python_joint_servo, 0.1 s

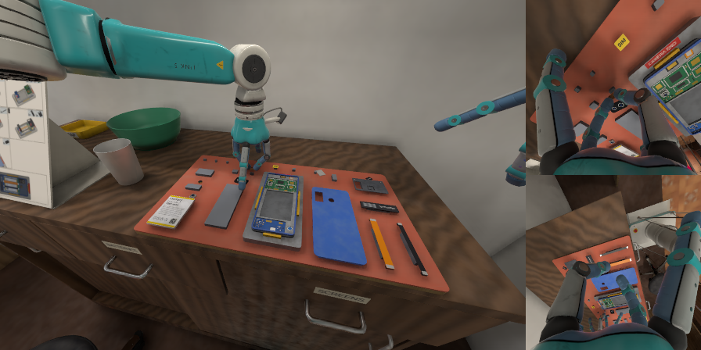R joints 67 62 -63 126 87 -91 -41, 362 -218 186, 1 1 -100, -47 89 0, 16, tips 0 -15 123, 96 0 109, 0 15 123, -96 0 109. L joints 66 28 -69 71 -108 82 -34, 514 128 42, 0 0 -100, 2 -100 0, 5, tips 0 10 122, 80 0 120, 0 -8 122, -84 0 118. Torso joints 607. Base. Camera 161 19 291, 78 18 -60, 22 -98 0
right.servo_j([1.178, 1.075, -1.093, 2.197, 1.513, -1.585, -0.707])
right.gripper.move(0.016)
right.move_thumb(0.000, -0.015, 0.123)
right.move_index(0.096, 0.000, 0.109)
right.move_middle(0.000, 0.015, 0.123)
right.move_ring(-0.096, 0.000, 0.109)
left.servo_j([1.146, 0.483, -1.212, 1.243, -1.885, 1.433, -0.595])
left.gripper.move(0.005)
left.move_thumb(0.000, 0.010, 0.122)
left.move_index(0.080, 0.000, 0.120)
left.move_middle(0.000, -0.008, 0.122)
left.move_ring(-0.084, 0.000, 0.118)
torso.move(0.607)
base.move(0.000, 0.000, 0.000)

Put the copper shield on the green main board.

right.servo_j([1.178, 1.076, -1.092, 2.198, 1.513, -1.585, -0.707])
right.move_index(0.097, 0.000, 0.109)
right.move_middle(0.000, 0.014, 0.124)
right.move_ring(-0.097, 0.000, 0.109)
left.servo_j([1.165, 0.475, -1.208, 1.296, -1.880, 1.465, -0.534])
left.gripper.move(0.000)
left.move_thumb(0.000, 0.001, 0.117)
left.move_index(0.076, 0.000, 0.122)
left.move_middle(0.000, 0.005, 0.114)
left.move_ring(-0.082, 0.000, 0.119)
